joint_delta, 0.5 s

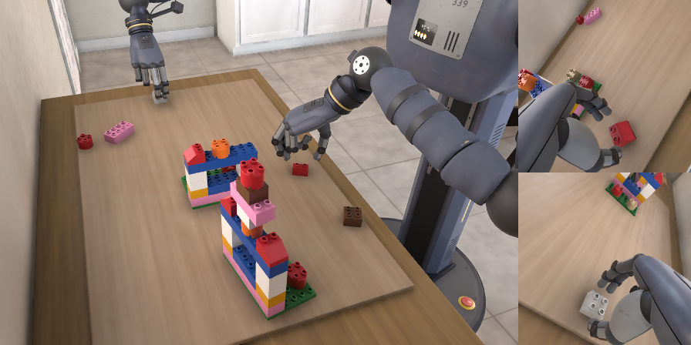R joints 84 71 -100 61 134 -76 -95, 499 -499 43, 0 0 -100, 26 97 0, 44, tips 15 17 124, 24 76 125, 6 77 125, -10 40 66, -21 39 59. L joints 60 21 -77 123 39 -82 49, 400 -57 59, 0 0 -100, -72 69 0, 44, tips 15 -17 124, 23 -76 125, 6 -76 125, -10 -40 66, -21 -39 59. Torso joints 631. Base. Camera 902 474 576, -47 -63 -62, -81 59 1

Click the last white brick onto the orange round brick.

R480493502490507512485499t500500500i500500500m500500500r500500500l500500500 L500500500500500500500499t500500500i500499500m500500500r500500500l500500500 B500500500
